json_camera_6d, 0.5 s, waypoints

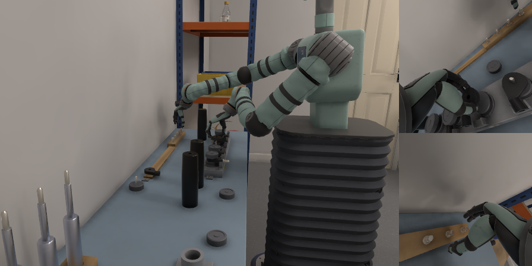R -107 -50 1656, -1 97 25, -53 -22 82, 62, tips 12 2 105, 18 77 106, 3 76 105. L 72 15 1360, -1 97 25, 99 -2 11, 33, tips 13 -15 105, 19 -60 105, 3 -61 105. Base. Camera 451, 1 -97 -25
{"right": {"position": [-0.107, -0.050, 1.656], "rotation": [-0.850, 0.124, -0.511, -0.526, -0.217, 0.822], "gripper": 0.062, "thumb": [0.012, 0.002, 0.105], "index": [0.018, 0.077, 0.106], "middle": [0.003, 0.076, 0.105]}, "left": {"position": [0.072, 0.015, 1.360], "rotation": [-0.114, -0.248, 0.962, 0.993, -0.016, 0.113], "gripper": 0.033, "thumb": [0.013, -0.015, 0.105], "index": [0.019, -0.060, 0.105], "middle": [0.003, -0.061, 0.105]}, "base": [0.000, 0.000, 0.000]}

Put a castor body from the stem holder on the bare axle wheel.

{"right": {"position": [-0.107, -0.050, 1.656], "rotation": [-0.850, 0.124, -0.512, -0.526, -0.217, 0.822], "gripper": 0.062, "thumb": [0.012, 0.001, 0.105], "index": [0.018, 0.077, 0.106], "middle": [0.003, 0.077, 0.105]}, "left": {"position": [0.072, 0.047, 1.367], "rotation": [-0.112, -0.249, 0.962, 0.994, -0.018, 0.111], "gripper": 0.018, "thumb": [0.014, -0.035, 0.100], "index": [0.018, -0.046, 0.101], "middle": [0.004, -0.053, 0.103]}, "base": [0.000, 0.000, 0.000]}
